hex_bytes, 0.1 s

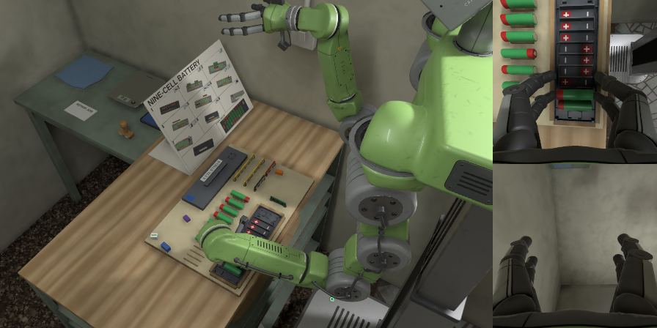R -19 570 1047, -84 18 51, -52 0 -85, 126, tips 18 -74 147, 18 74 147, -18 74 147, -18 -74 147. L -28 1064 610, 16 90 40, 85 8 -52, 58, tips 18 37 147, 18 -37 146, -18 -38 146, -18 38 146. Base. Camera 1120, 0 75 67, 100 0 0

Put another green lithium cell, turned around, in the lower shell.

8008008008008008000008008008008008008008008008008008008007FF7FA81C80080080089A800800800800800800800800800800800800800800800
